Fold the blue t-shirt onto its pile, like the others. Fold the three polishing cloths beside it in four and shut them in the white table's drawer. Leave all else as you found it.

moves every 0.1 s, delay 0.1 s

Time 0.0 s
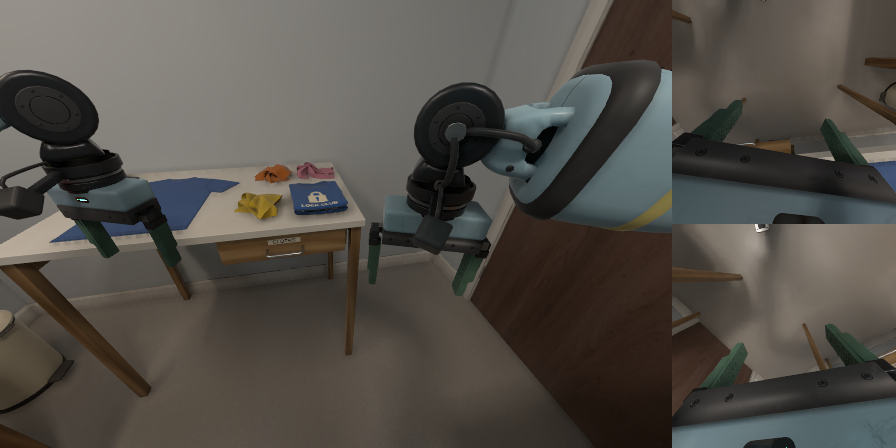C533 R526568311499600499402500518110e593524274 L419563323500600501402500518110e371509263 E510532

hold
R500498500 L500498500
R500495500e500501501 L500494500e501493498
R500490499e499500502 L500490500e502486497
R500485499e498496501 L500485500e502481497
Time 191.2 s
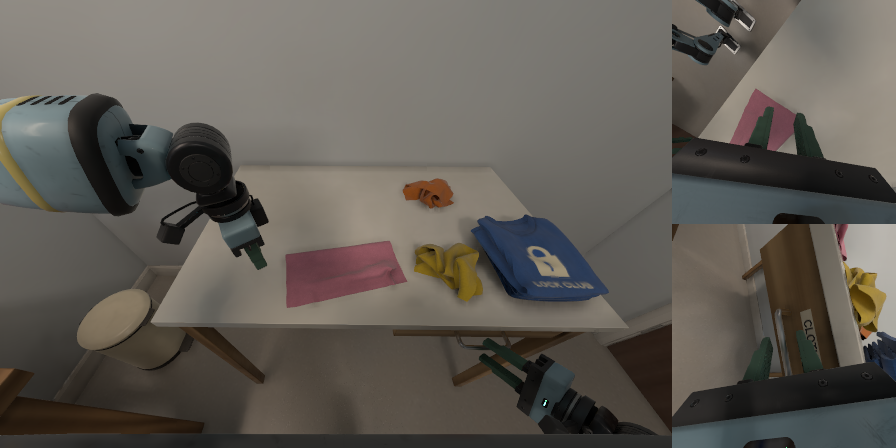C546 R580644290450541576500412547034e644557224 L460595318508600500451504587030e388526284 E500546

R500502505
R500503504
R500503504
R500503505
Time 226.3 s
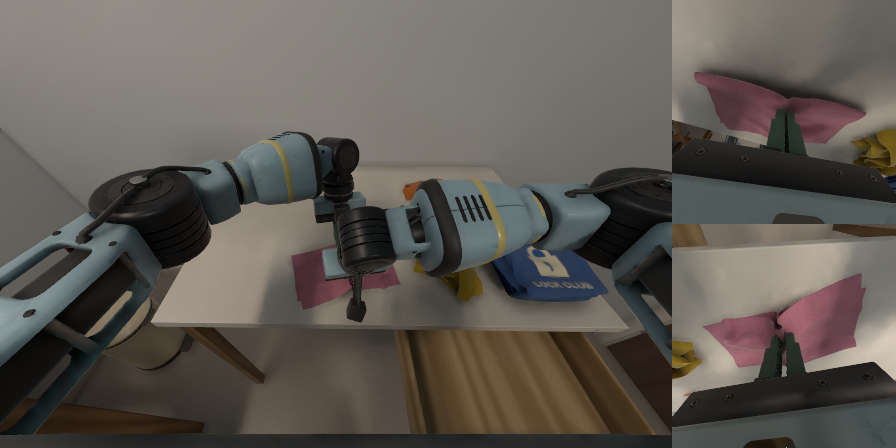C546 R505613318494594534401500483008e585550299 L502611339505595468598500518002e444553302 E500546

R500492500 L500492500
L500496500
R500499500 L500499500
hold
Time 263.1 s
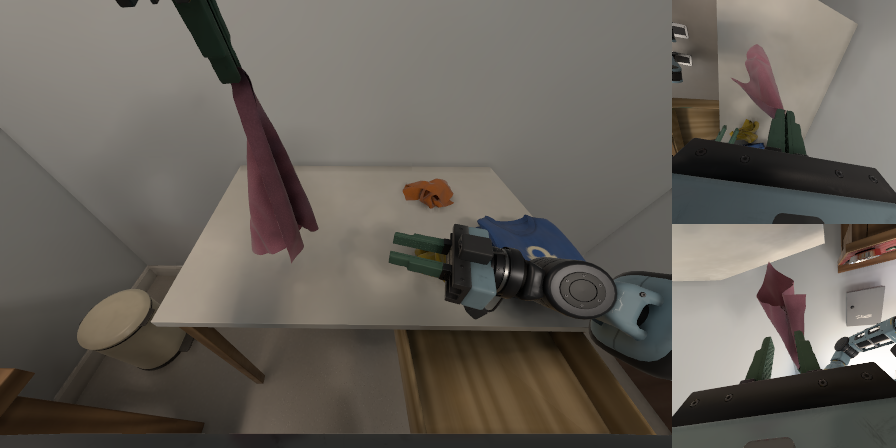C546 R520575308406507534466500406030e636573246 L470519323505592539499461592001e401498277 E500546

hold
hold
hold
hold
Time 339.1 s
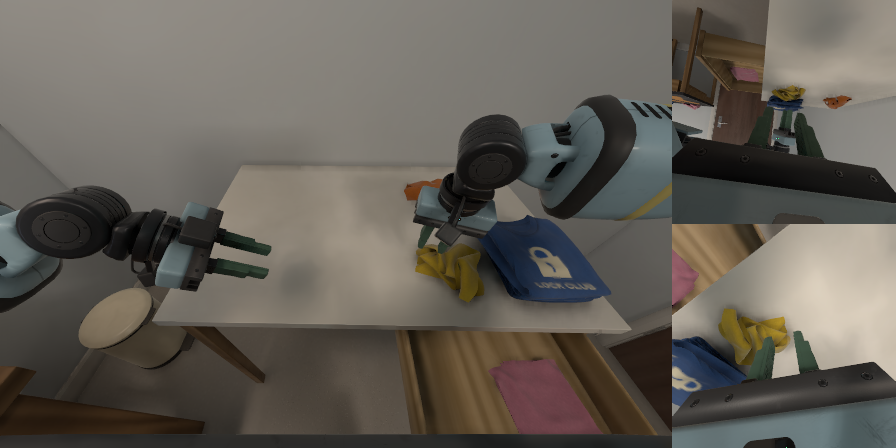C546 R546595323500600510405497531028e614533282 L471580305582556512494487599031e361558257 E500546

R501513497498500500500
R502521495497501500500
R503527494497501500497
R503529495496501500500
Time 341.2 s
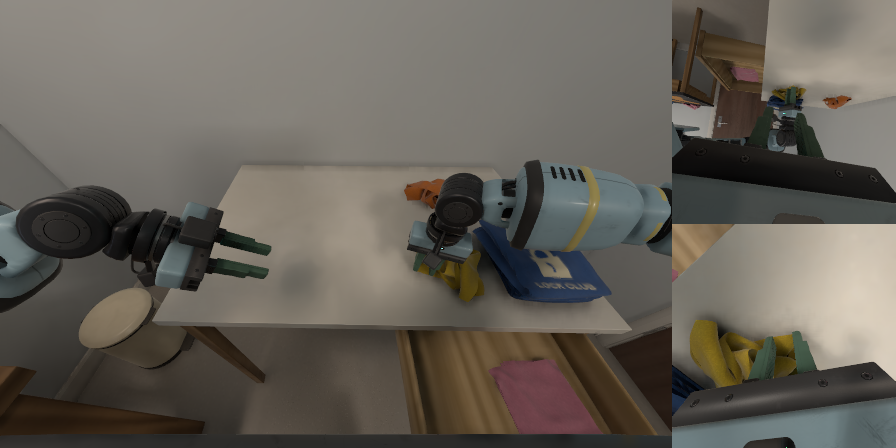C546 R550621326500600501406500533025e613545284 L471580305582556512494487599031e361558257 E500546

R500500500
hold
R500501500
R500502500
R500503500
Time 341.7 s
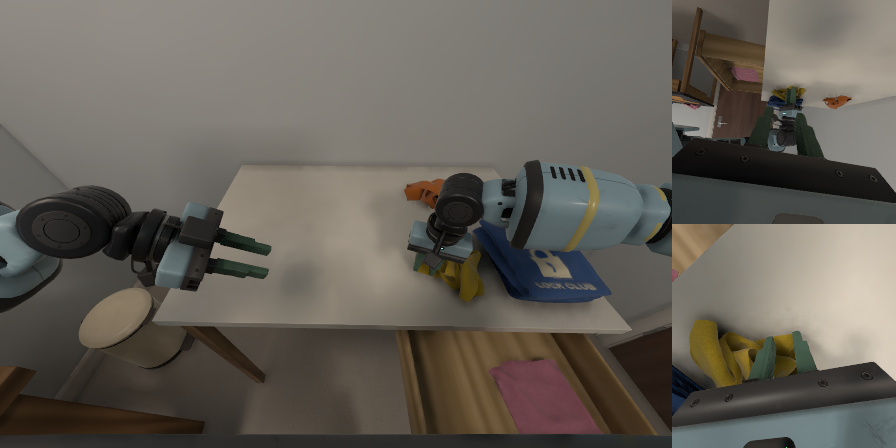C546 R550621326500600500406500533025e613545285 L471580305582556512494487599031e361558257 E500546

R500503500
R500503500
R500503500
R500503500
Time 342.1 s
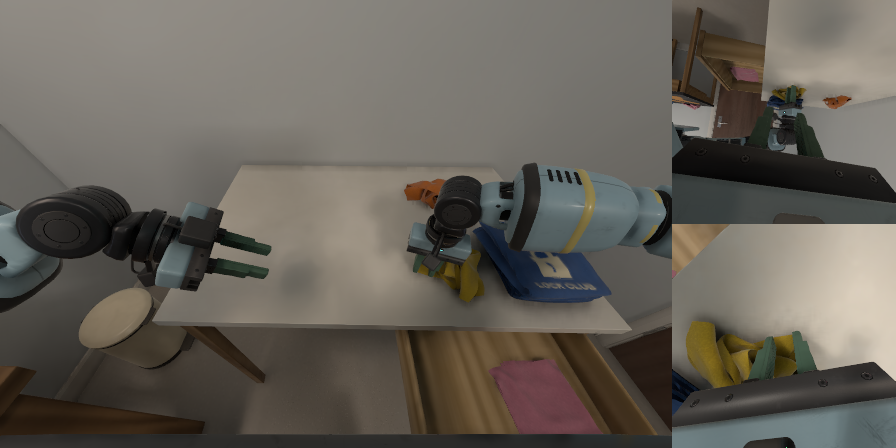C546 R550622326500600500406500533025e613546285 L471580305582556512494487599031e361558257 E500546

R500503500
R500504500
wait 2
R500504500500500500495
R499503500
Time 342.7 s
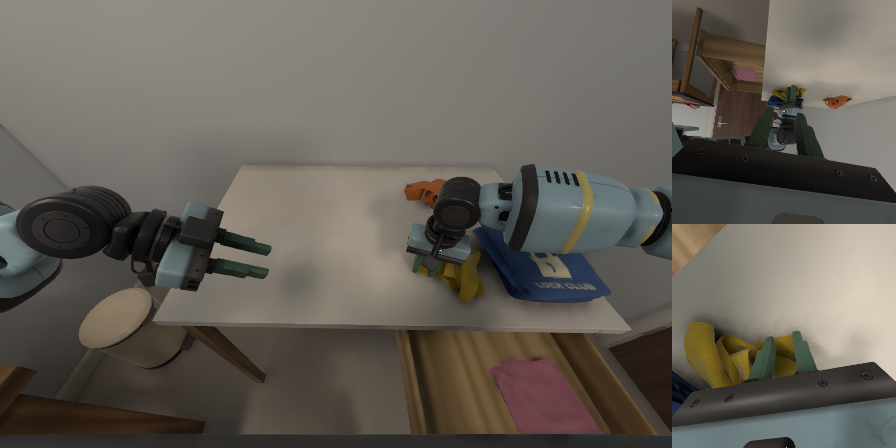C546 R550623326500600500406500533025e613547285 L471580305582556513494487599031e362558257 E500546

R498503500500500500495
R498503501
R498503501500500500496
R498503500
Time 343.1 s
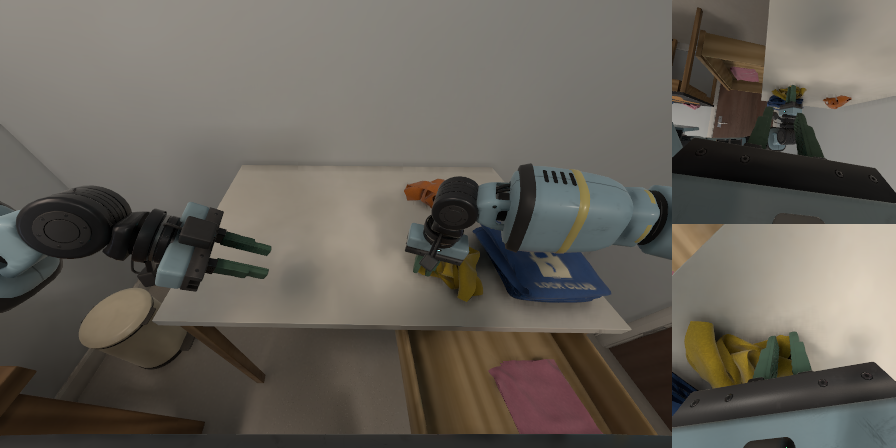C546 R549623326500600501406500533014e612546285 L471580305582556512494487599031e361558257 E500546

R498503500500500501496
R498503500
R498503501499500500495
R498503501499500500495
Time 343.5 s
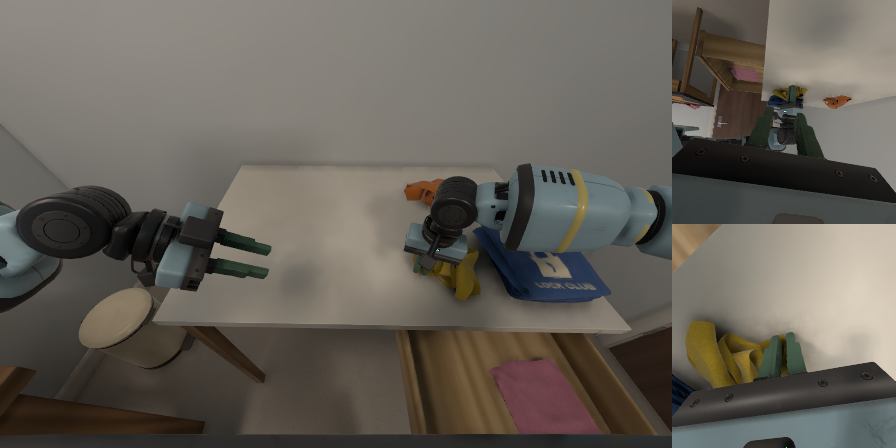C546 R549623326500600501406500533003e612547286 L471580305582556513494487599031e361558257 E500546

R498504500500500500500
hold
R499503500
hold
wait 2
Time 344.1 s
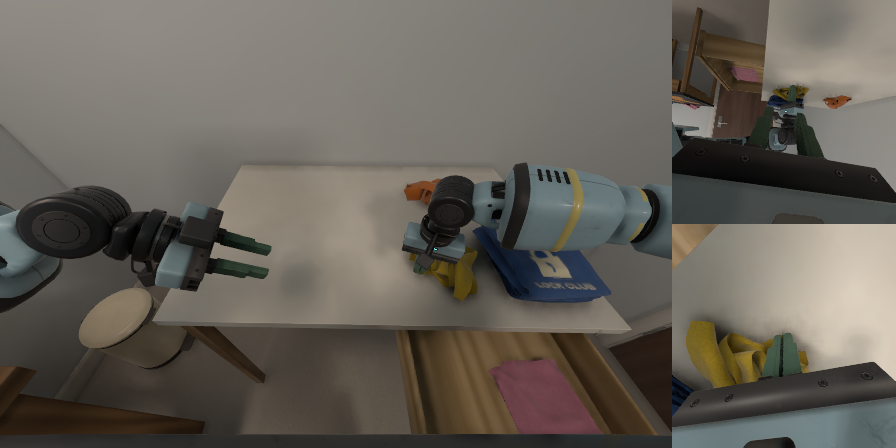C546 R548623327500600500406500533002e611547286 L471580305582556513494487599031e361558257 E500546

R498497499 L499500501500500498500
R497490498 L498499501500501497500
R495482498500498500500 L496499501499501496500
R493477498501495500500 L496498501499500495500
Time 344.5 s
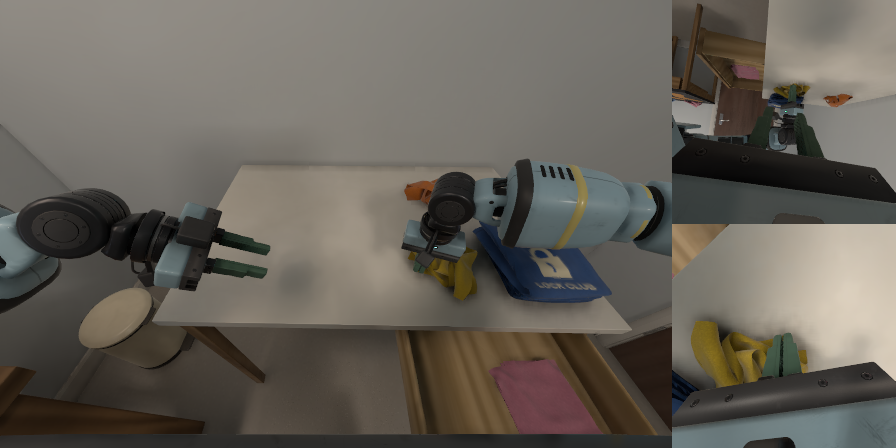C546 R547620326500600500406500533002e611546286 L470579305584554512494488599031e361558256 E500546

R491475499502490500500 L497499500499499495500
R489475499502486499500 L498499499499499495500
R488474499502485499500e494486503 L498500499499499495500
R487473499502486499500e493484503 L497499500499498495500
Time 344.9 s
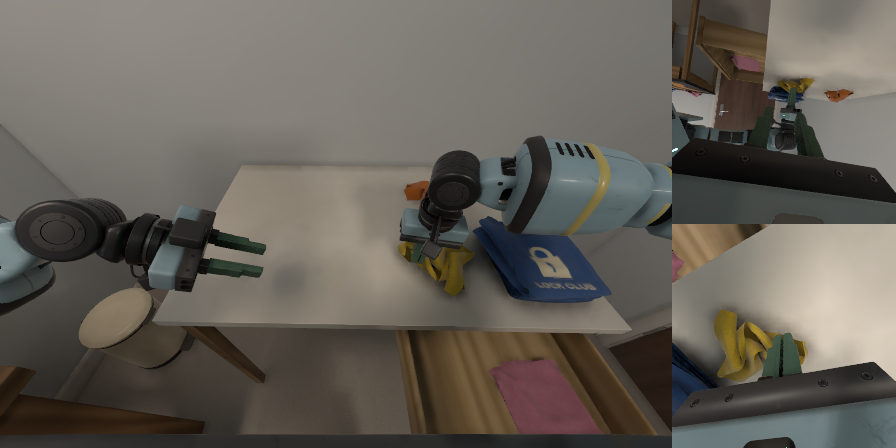C546 R543609326500600503401500516002e610541287 L469579306587547512492490599031e360559253 E500546

R487473499502487499500e492483503 L497499500498498495500
R487473499502487500500 L498499499498499496500
R488472499502488500500 L498500499499499496500
R488473498502488499500 L498500500499499496500
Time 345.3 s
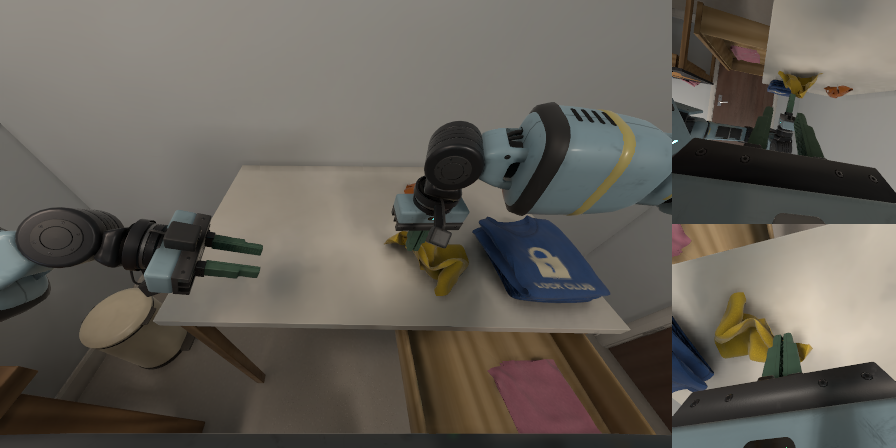C546 R537597325500600507400500496002e607535288 L468579306590541513489493599031e359560250 E500546

R488473499502487499500 L498500499499499496500
R489474499502486498500 L498499499499499496500
R490475499503485498500 L499499500499498496500
R490476498503484497500 L499499500500498496500
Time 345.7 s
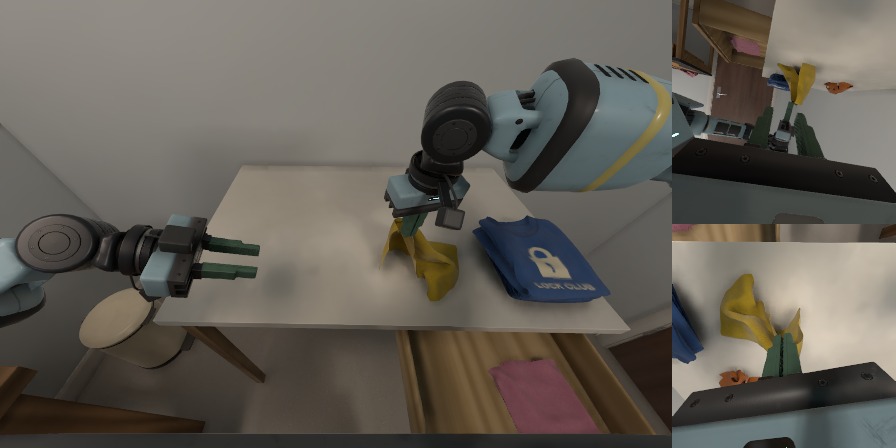C546 R532585325501599510403503476002e604530289 L467579305592536514487495599031e358561247 E500546

R490476497503484497500 L499499499500499496500
R490476497503485497500e492484499 L499499499499499496500
R490475498503485497500 L499499499499498496500
R490474498503484497500 L499498499500498497500
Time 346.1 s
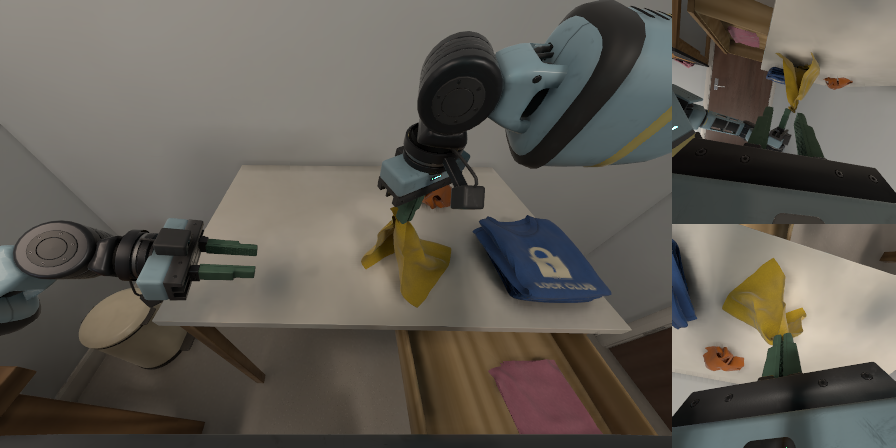C546 R528574324502599515412509453002e600523289 L466578305594530515485497599031e357561245 E500546

R490474498503484498500 L499499500500498497500
R491475498503485498500 L499500500499498496500
R492475498503484497500 L499499500499498496500
R492474499503484497500 L499499499500498496500
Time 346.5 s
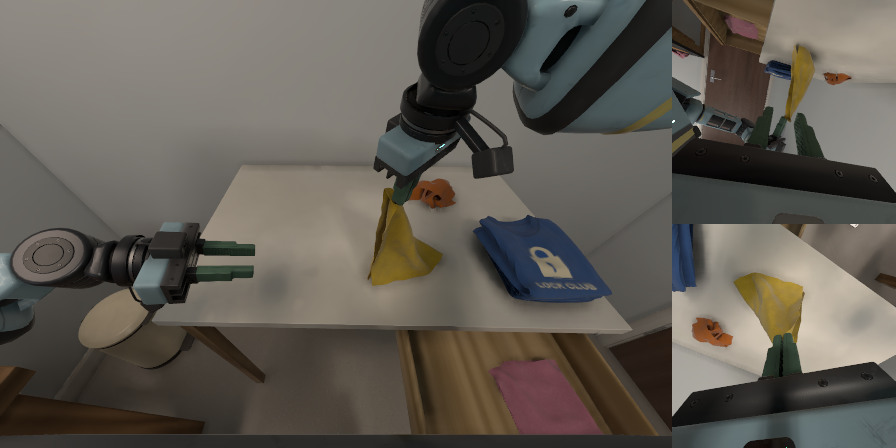C546 R523562323501598520426514434002e597518288 L466577304595525518482499598031e357561243 E500546

R493475499503485497500e493486497 L500500499500498496500
R494475500503485497500 L500500500500498497500
R494473500503485496500 L500500500500498497500
R494471500503485495500 L500500500500497496500
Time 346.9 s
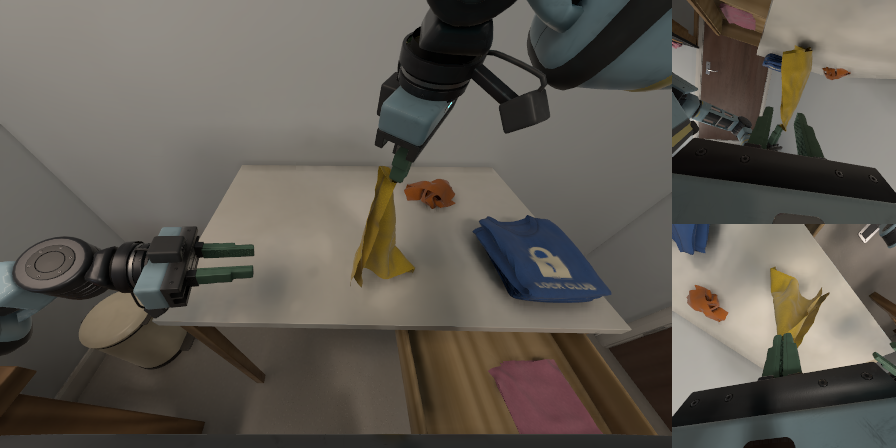C546 R521551323500597525445521419002e594512287 L466577305596520521478500598031e356562241 E500546

R494470500504485495500 L500500500501496496500
R494470500504485495500 L500500500502496497500
R495470500504486495500e491484494 L500500500501496497500
R495470500504485495500 L500500500501496496500
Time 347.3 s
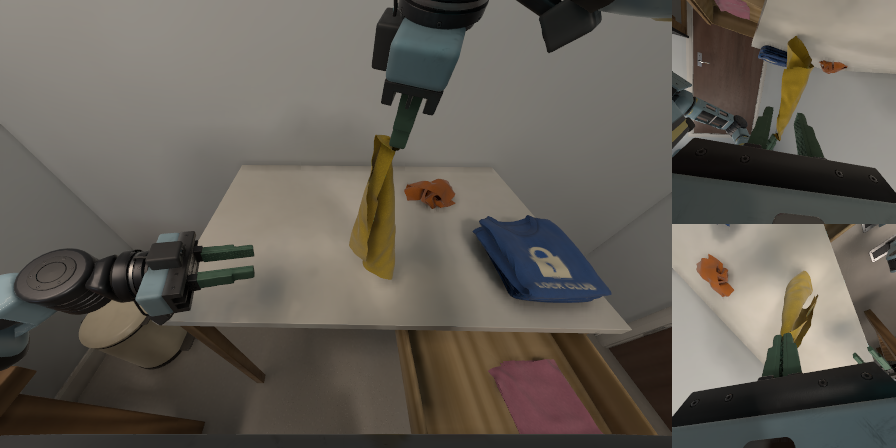C546 R518537323501595530467529410002e590507286 L466577304595514527473499596031e356563239 E500546

R496470500504485495500 L500500499501496496500
R497472500504486495500 L500500500501496496500e501511493
R498478500503488496500 L500500501501497497500
R499485500502492497500 L500500500500498498500
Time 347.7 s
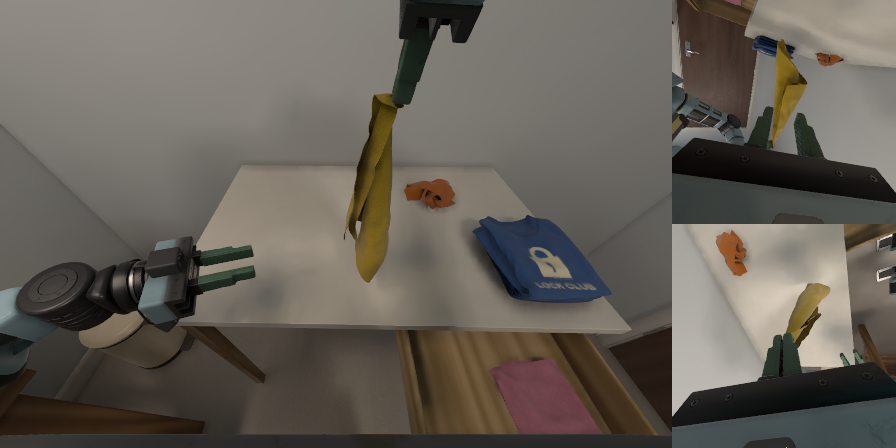C546 R516524323501593536490536407002e586501284 L466577304594508532467500595031e356566236 E500546

R500492500501496499500
hold
hold
hold
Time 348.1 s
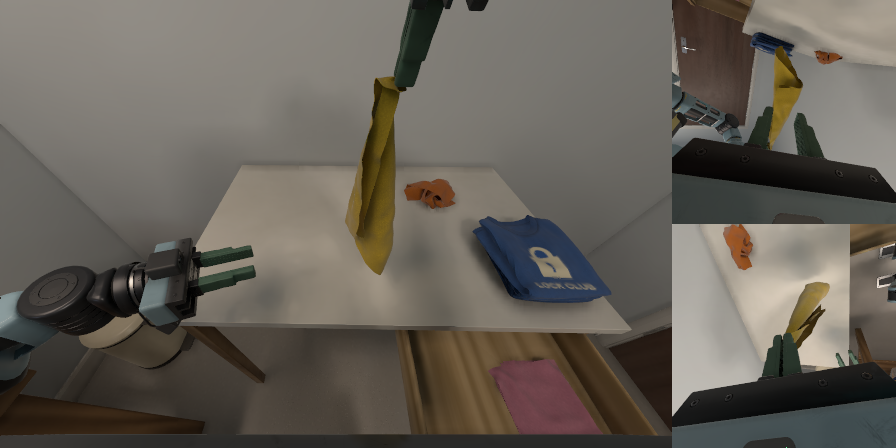C546 R516522322500593537496537407002e585500283 L466577304594507534466500594031e356567235 E500546

hold
hold
hold
hold
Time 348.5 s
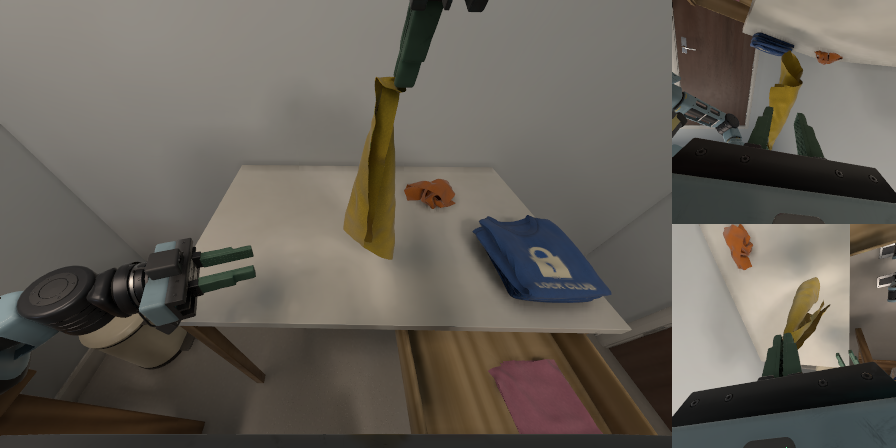C546 R516522323500593537496537407002e585500283 L466577304594507534466500594031e356567235 E500546

hold
hold
hold
hold
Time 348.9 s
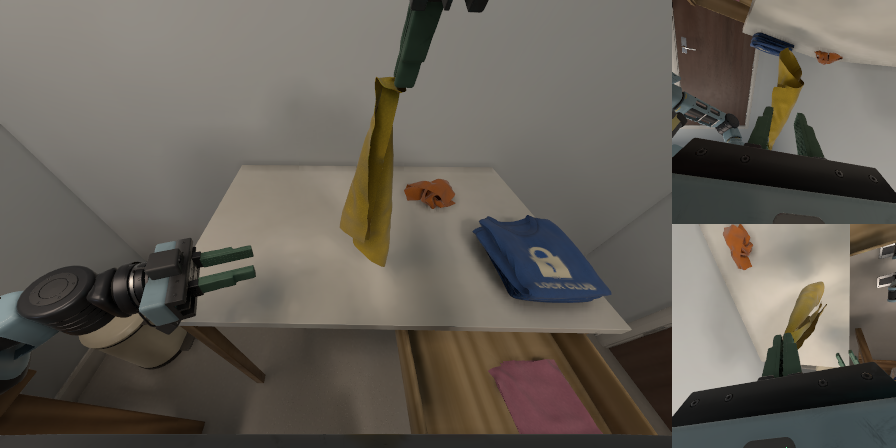C546 R516522323500593537496537407002e585500283 L466577304594507534466500594031e356567235 E500546

hold
hold
hold
hold
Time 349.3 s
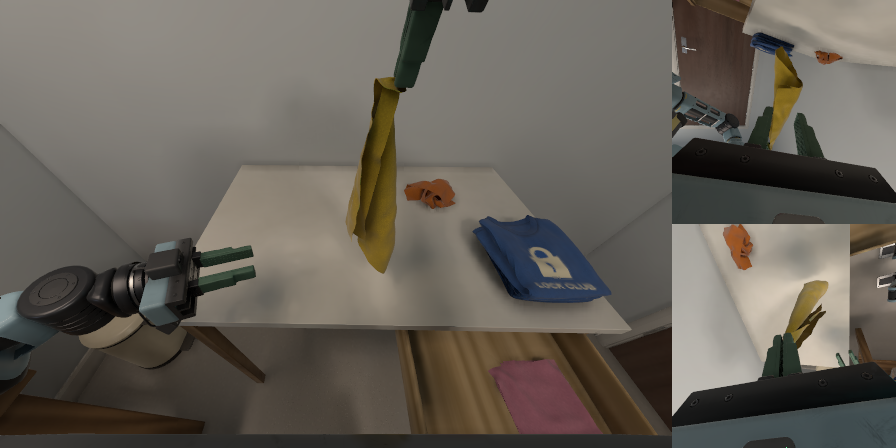C546 R516522323500593537496537407002e585500283 L466577304594507534466500594031e356567235 E500546

hold
hold
hold
hold
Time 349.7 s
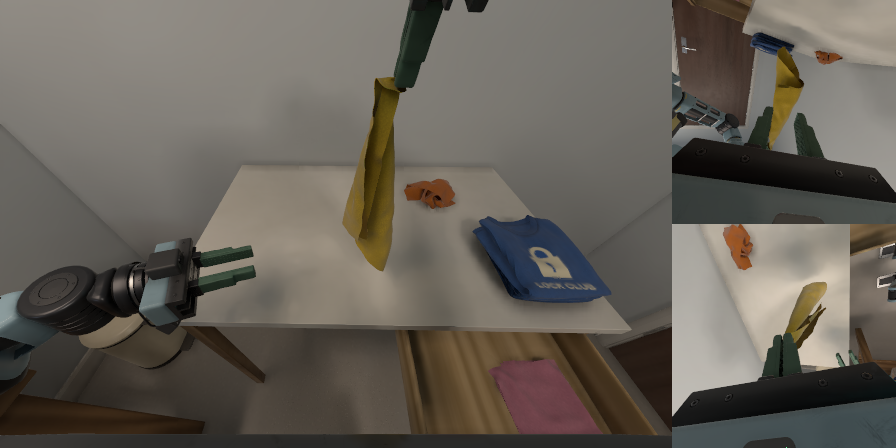C546 R516522323500593537496537407002e585500283 L466577304594507534466500594031e356567235 E500546

hold
hold
hold
hold
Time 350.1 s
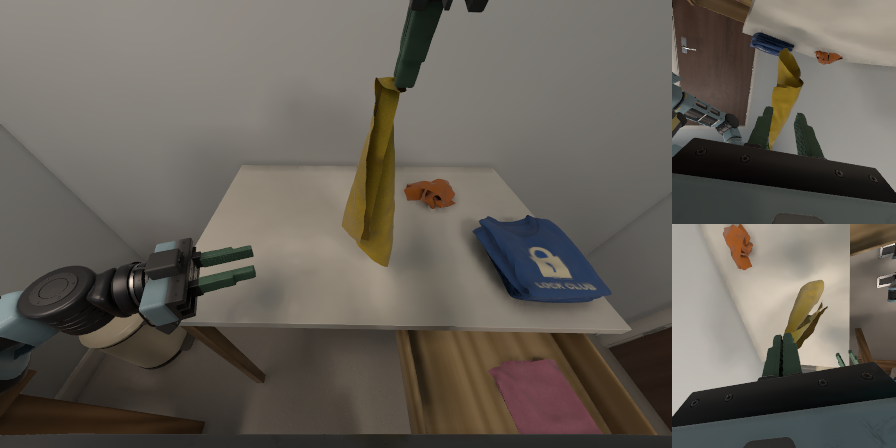C546 R516522323500593537496537407002e585500283 L466577304594507534466500594031e356567235 E500546

hold
hold
hold
hold
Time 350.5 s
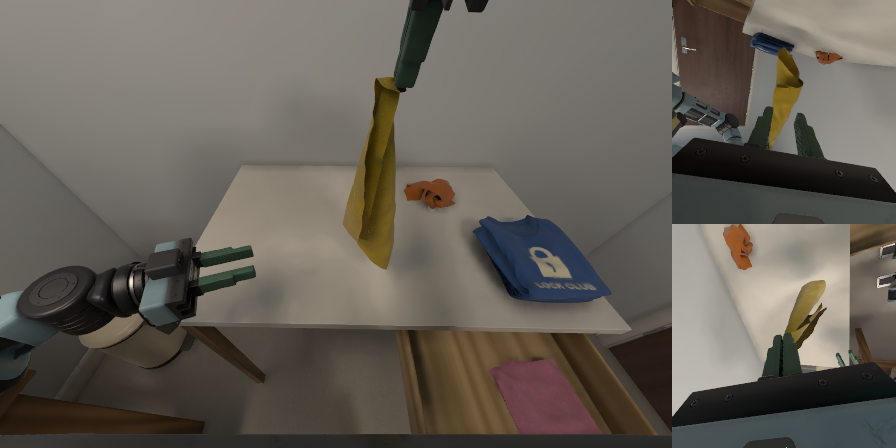C546 R516522323500593537496537407002e585500283 L466577304594507534466500594031e356567235 E500546

hold
hold
hold
R500500500500502501500 L501500501
R500500500500506502500 L502500502
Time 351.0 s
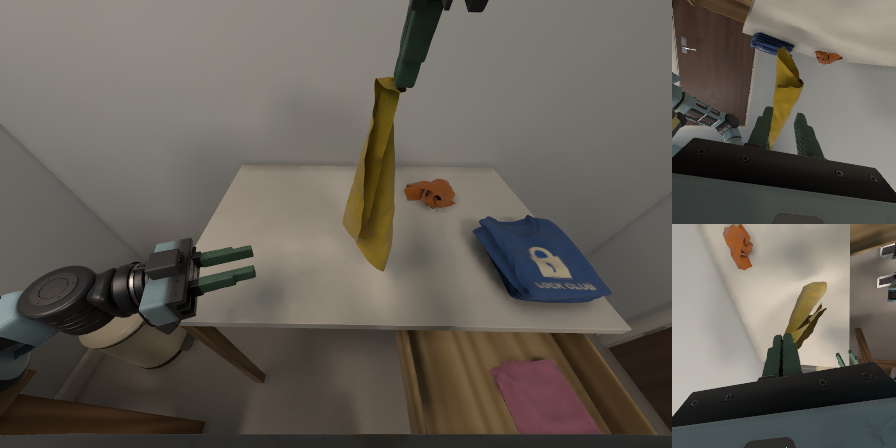C546 R516522323500593537495537407002e585500283 L466577304594507534466500594031e356567235 E500546

R500500500500509503500 L504499503501499500500e502506503
R499499500500511505500 L505499504e503508504
R499499500500512505500 L505499504500499500500e502505505
R500500500500512505500 L505499504500498500500e503503506
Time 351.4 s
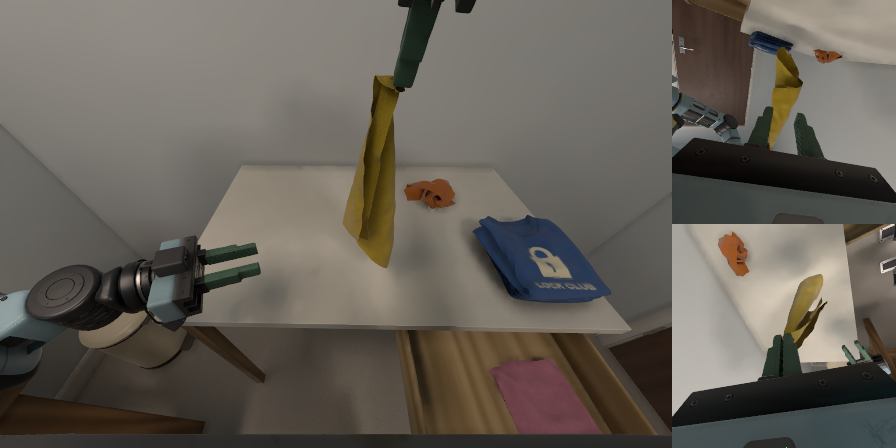C546 R516521323500593537479536409002e585499283 L468577306594507535465500594031e357569237 E500546

R500500500500512505500 L506499504
R501499500500513505500 L505500504500499500500
R500500500500513505500 L505500505500498500500
R500500500500512505500 L505499504
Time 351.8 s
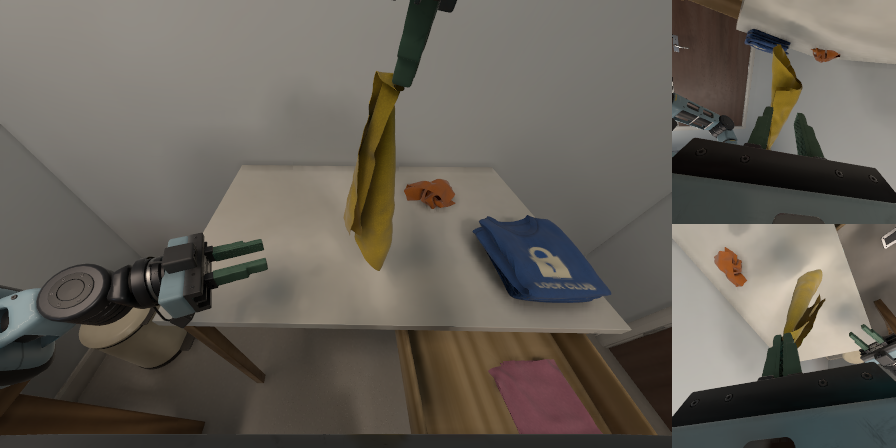C546 R516521323500593537460534415002e585499282 L470577308593507537463500593031e358570240 E500546

R500500500500512505500e501497497 L505499504500499500500
R500500500500512505500 L505499505500499500500
R500499500501512505500 L505499505500499500500
R500499501501512505500 L505500504500498500500
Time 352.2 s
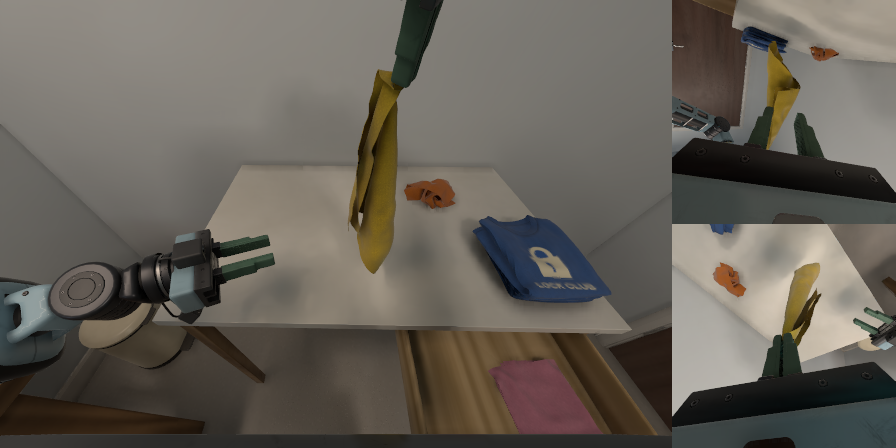C546 R516521323500593537442531424002e585498282 L472576310592507538462500592031e359570243 E500546

R500500500500512505500 L505500504
R500500500500512505500 L505499504500499500500
R500500500500512505500 L505499504
R500500500500513505500 L505499504500499500500
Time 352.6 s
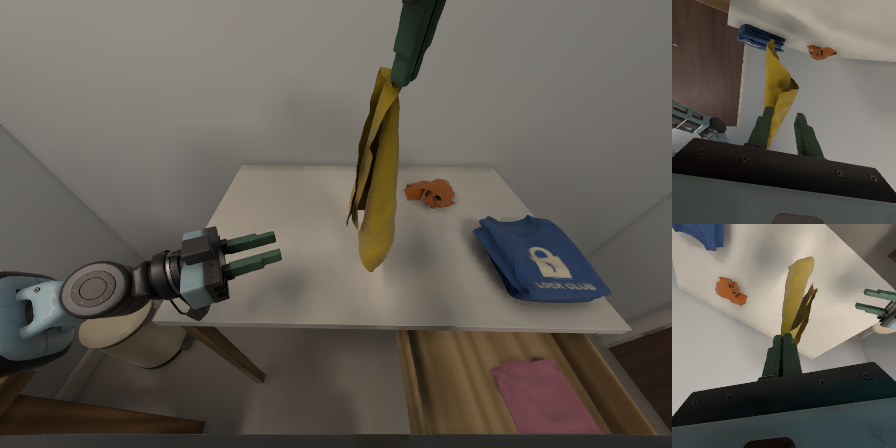C546 R516521323500593538427526437002e585497281 L475576312591507540460500591031e359568247 E500546

R500500500500513505500e500496497 L505500505500498500500
R500500500500512505500 L505500505
R500499500500512506500 L505499504500499500500
R500499500500512506500 L505499504500498500500
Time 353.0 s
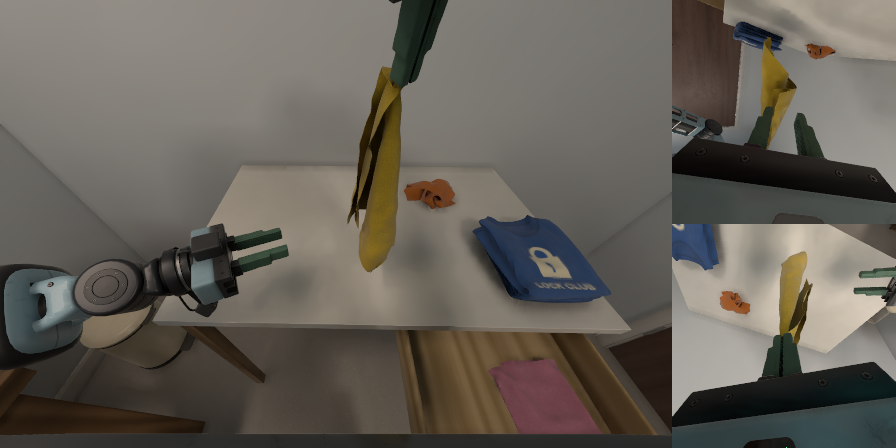C546 R516521323501593538414520453002e585496280 L477576314591507542458499591031e361565252 E500546

R500499500500512505500 L505499504
R500500500500512505500 L505500504500499500500
R500500500500512505500 L505500505
R500500500500512505500 L505499505500499500500
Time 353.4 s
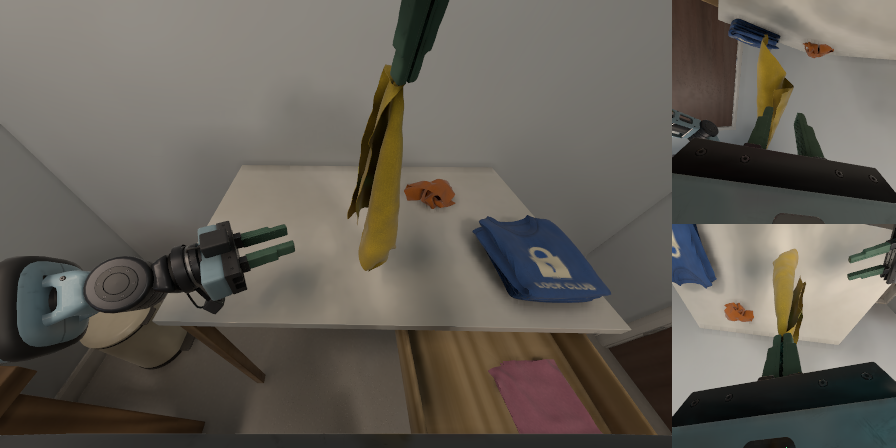C546 R516521323500593538405512470002e586496280 L479576315590506544456500590031e362562256 E500546

R500500500500512505500 L505499504500498500500
R500500500500512505500e498504504 L504500504
R500500500500510504500 L504500503
R499500500500507503500 L503500502500499500500
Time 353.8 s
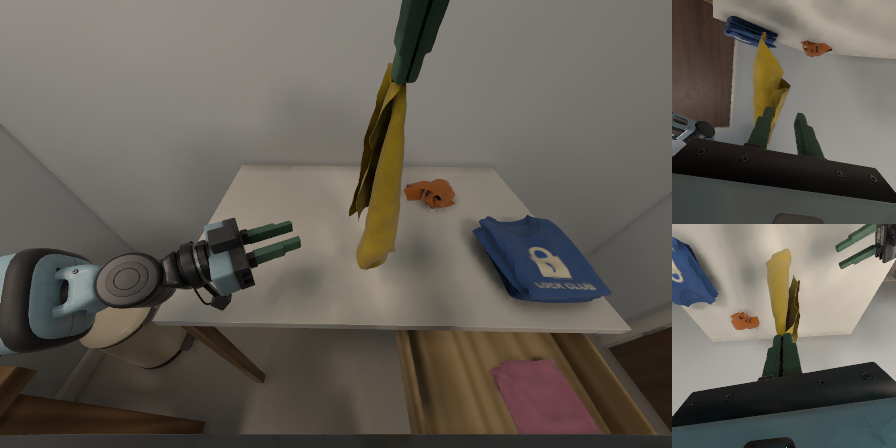C546 R516521323500593538401505488002e585496280 L481575317589506545454500589031e363560260 E500546

L501499501
hold
L500500500
hold
L501500500
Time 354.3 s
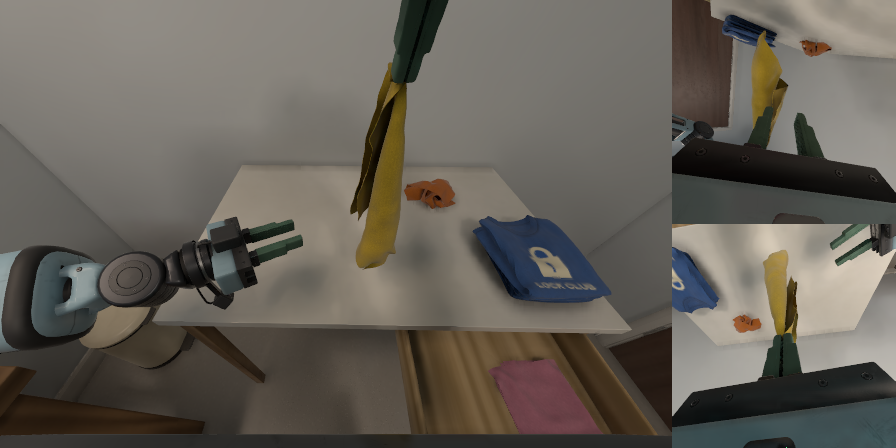C546 R516521323500593538400503492002e585496281 L482575318588506546454499589031e364559261 E500546

L506499501500498500500
L512498502499495500497e510483519
L518498504499492500500e517479528
L521499506500489501500
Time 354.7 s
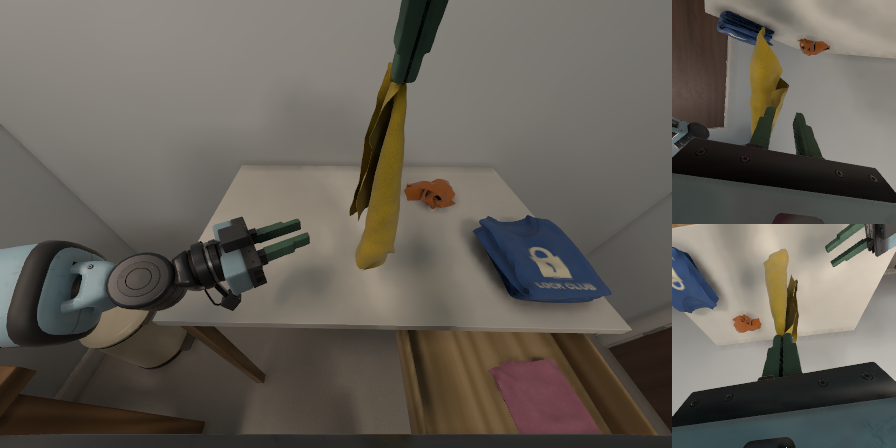C546 R516521323500593538400503492002e585496281 L486574319586506551449500586028e366555265 E500546

L520499507500488501500
L518500508499488501500
R500500500 L518500510499489501500
L518500513500490500497
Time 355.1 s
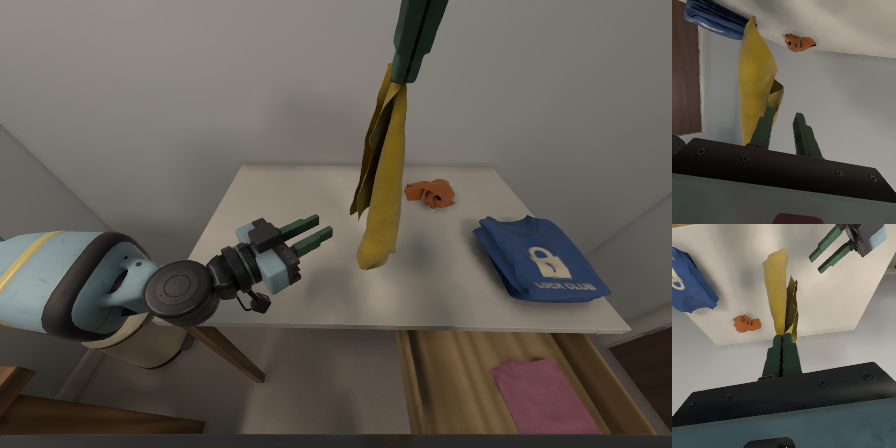C546 R516521323500593538400504492002e585496281 L495574322576508565435500576028e377550279 E500546

L514500513500493500500
L508500511500495500500
L503499506
L501500502500499500500
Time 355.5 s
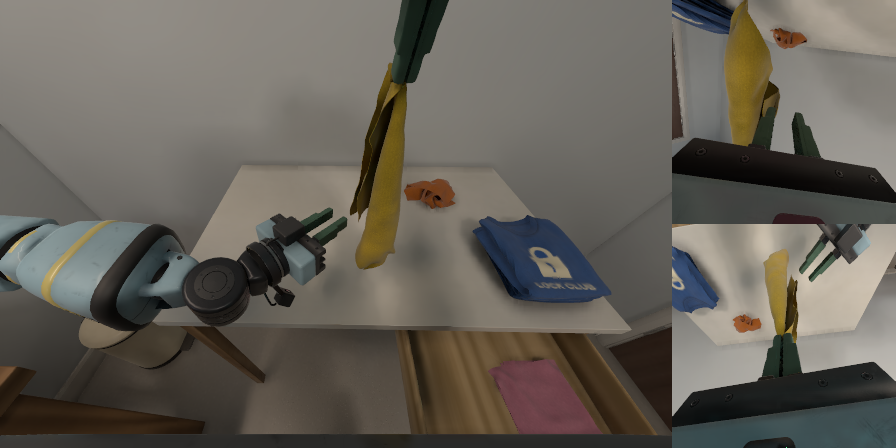C546 R516521323500593538400503492002e585497281 L500574327569507572428500569025e387549287 E500546

hold
L500500500
L500500500
L503500501
L507500503501500499500
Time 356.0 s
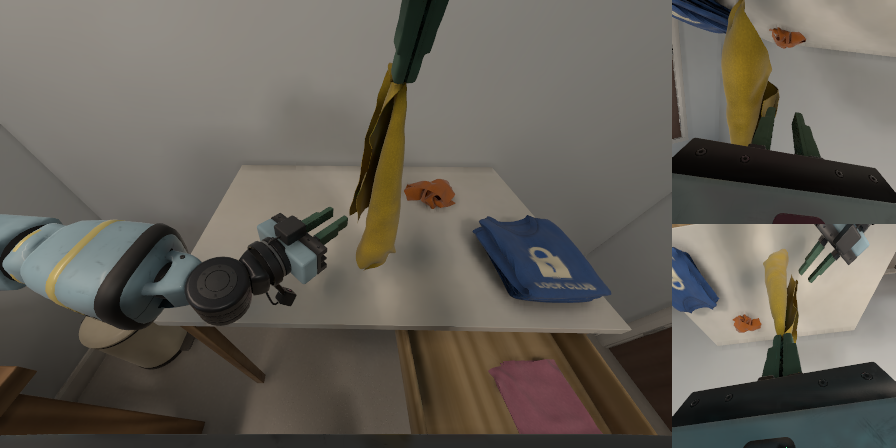C546 R516521323500593538400503492002e585497281 L500574327569508572427500569025e388549288 E500546

L509500507
L509500510500500500500
L509500510
L508500509
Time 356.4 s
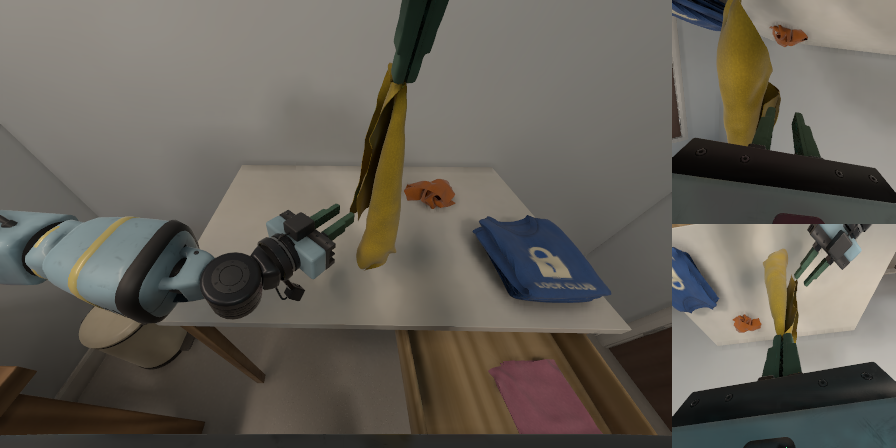C546 R516521323500593538400503492002e585497281 L503574330569507572427500569025e391550290 E500546

L507499506
L505500504500500500489
L504500501
L503500499500500500483
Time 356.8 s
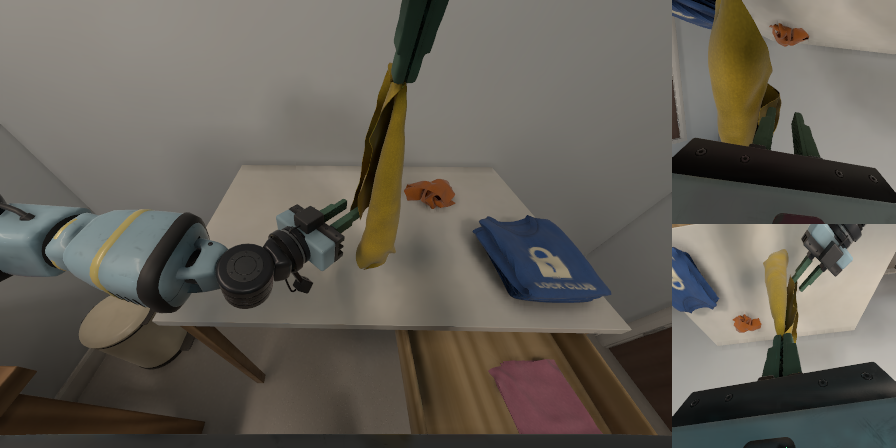C546 R516521323500593538400503492002e585497281 L507574333569507572428500569017e394550292 E500546

L503500498
L502500498
L501500499
hold
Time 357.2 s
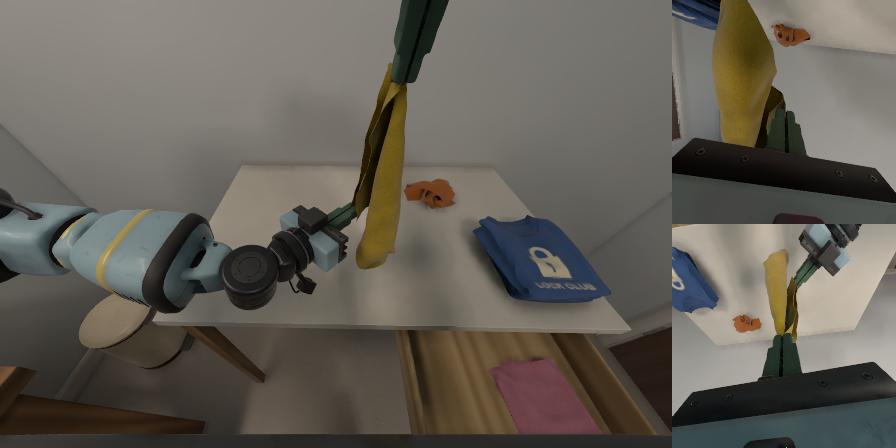C546 R516521323500593538400503492002e585497281 L508574332569507572427500569002e396550293 E500546

hold
R500501500500497499500 L496500497500503500500
R501503500500494498500 L492499495500506500500
R501505500499490497500 L487498492500509501500
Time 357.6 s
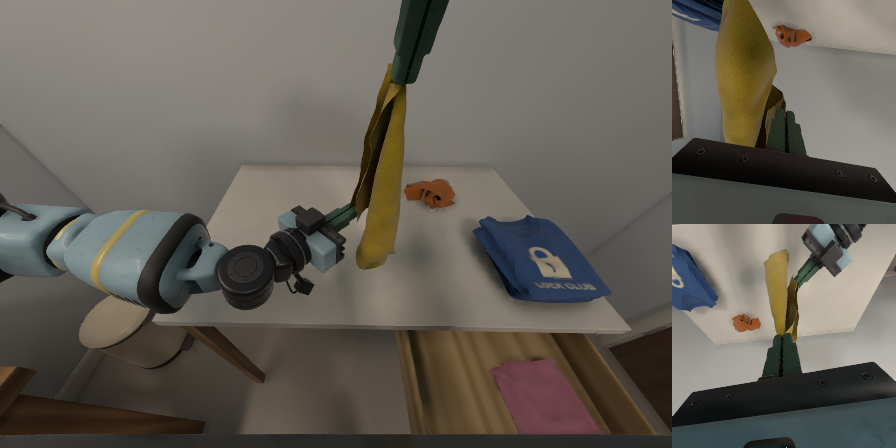C546 R516521323500593538401504489002e585497281 L507574331571507570430500571002e394550292 E500546

R501507499499487496500 L483498490499512501500
R501508499499485496500 L482498489499513501500
R501508499498485496500 L482497489499513500500e473495478
R502508499498485496500 L483496490499514500500e476497478
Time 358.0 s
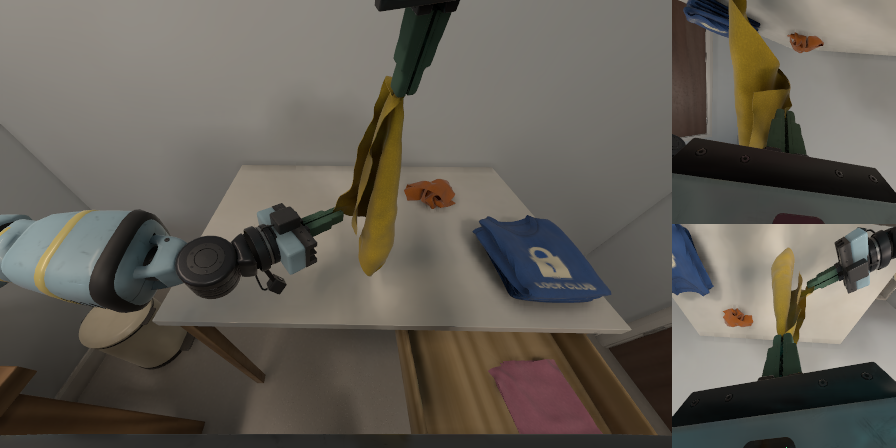C546 R516524322498593536405509469002e587499282 L500573327582508557443500582002e383549284 E500546

R502508498499485496500 L483496491499514501500
R501508498499486496500 L484496492499513502500
R501509499499486496500 L484495493499512504500
R501508498499486497500 L485494494498510508500
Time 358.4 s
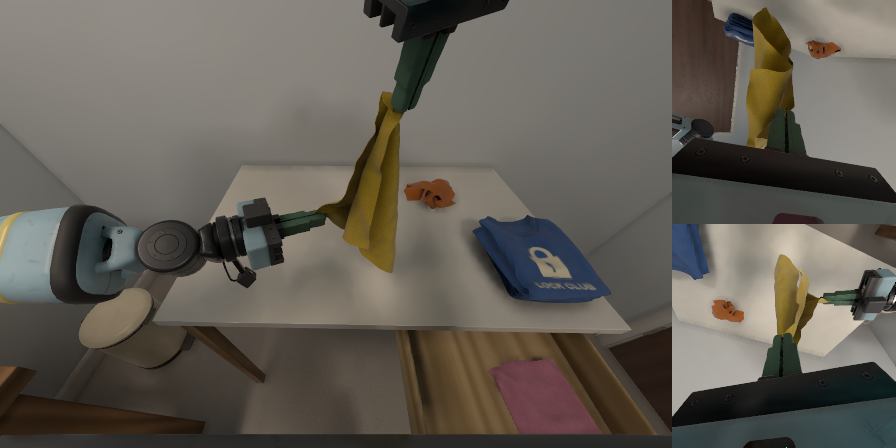C546 R517528322496594533416514448002e589503284 L492571323591512539460500592002e373550274 E500546

R502508498498487498500 L486493495497507511500
R502509497498488498500 L487491495496506513500
R502509496498487498500 L487490495496506514500e498464492
R501509496499487498500 L486489495496506514500e499474492
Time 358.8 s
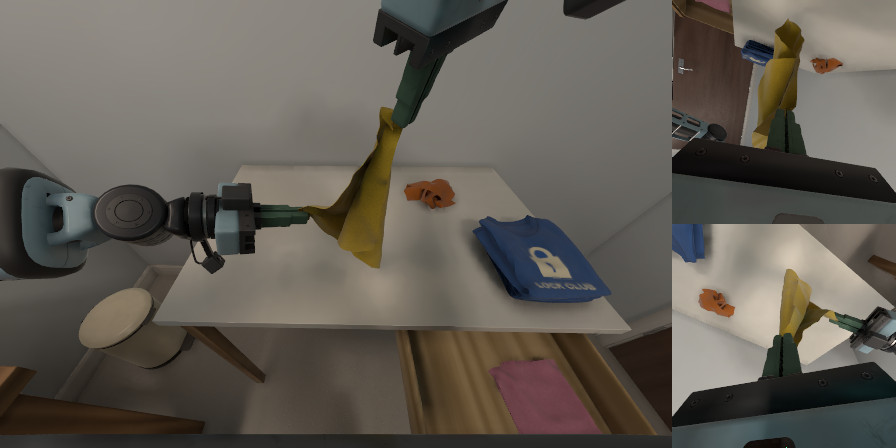C546 R518532320492595530428515432002e592506285 L485568321592529528471499596002e369539269 E500546

R501509497499487498500 L486488496496506514500e500477493
R501509497498487498500 L487487497497507514500
R501509496498487498500 L489487497497507514500
R501509496499488498500 L489487496496506514500
